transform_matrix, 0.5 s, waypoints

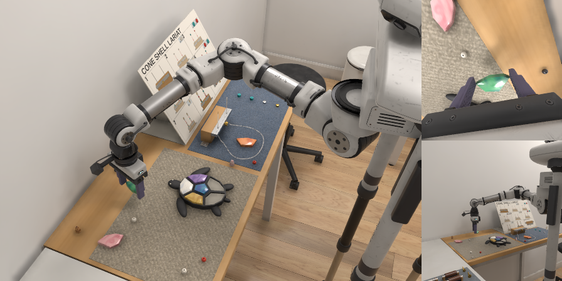R 792 126 63, 0 0 -100, 90 -43 0, 68. Base. Camera 351 832 1040, 20 -69 -70, -96 -28 0
matrix: 0.430 0.903 -0.001 0.792 0.903 -0.430 0.001 0.126 0.001 -0.001 -1.000 0.063; gripper: 0.068
base: 0.000 0.000 0.000

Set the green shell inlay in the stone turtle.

matrix: -0.351 0.937 -0.005 0.730 0.937 0.351 -0.003 0.092 -0.001 -0.006 -1.000 0.064; gripper: 0.058
